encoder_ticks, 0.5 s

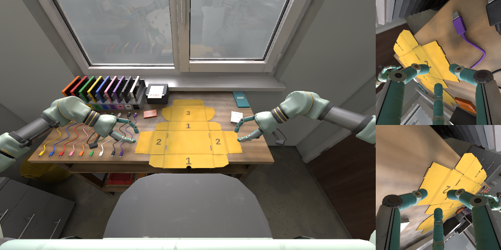R joints 74 64 -86 102 -83 71 96, 457 -233 58, -1 64 -77, -1 77 64, 41, tips 0 -32 147, 23 13 147, -23 13 147. L joints 49 62 -54 98 -92 83 90, 457 246 50, 0 -71 -71, 0 71 -71, 42, tips 0 31 147, 24 -14 147, -24 -14 147. Torso joints 248. Base. Head 0 49. Camera 103 0 540, 65 0 -76, 0 -100 0
2895,2775,1074,3208,1105,2854,3144,41,0,-32,147,23,13,147,-23,13,147,2611,2753,1434,3166,1007,2996,3068,42,0,31,147,24,-14,147,-24,-14,147,248,0,0,2048,2048,2605

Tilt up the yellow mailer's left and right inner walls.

2839,2786,1091,3145,1180,2845,3027,18,0,-17,145,11,6,144,-11,6,144,2607,2746,1426,3169,990,2986,3079,15,0,17,146,14,-8,145,-14,-8,145,248,0,0,2048,2048,2605
